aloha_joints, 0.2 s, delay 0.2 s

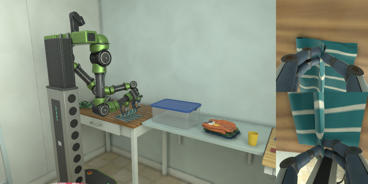R joints 4 -10 115 59 -102 100, 395 -112 846, 0 29 -96, 1 -96 -29, 0, tips 0 -8 141, 12 8 144, -12 9 144. L joints -33 33 66 23 -84 118, 576 -113 845, 6 21 -98, -7 -97 -22, 0, tips 0 8 141, 12 -10 145, -12 -10 145. Torso joints 618. Base. Camera -864 -1376 1400, 75 64 -20, 65 -76 -2
[-0.569, 0.569, 1.157, 0.405, -1.461, 2.059, 0.00, 0.000, 0.008, 0.141, 0.012, -0.010, 0.145, -0.012, -0.010, 0.145, 0.072, -0.168, 2.012, 1.024, -1.782, 1.754, 0.00, 0.000, -0.008, 0.141, 0.012, 0.008, 0.144, -0.012, 0.009, 0.144, 0.618, 0.000, 0.000, 0.000]

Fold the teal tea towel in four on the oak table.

[-0.637, 0.649, 0.930, 0.352, -1.327, 2.036, 0.00, 0.000, -0.009, 0.132, 0.012, 0.006, 0.138, -0.012, 0.006, 0.138, 0.217, -0.161, 1.881, 1.085, -1.848, 1.577, 0.00, 0.000, 0.008, 0.133, 0.012, -0.004, 0.138, -0.012, -0.005, 0.138, 0.618, 0.000, 0.000, 0.000]
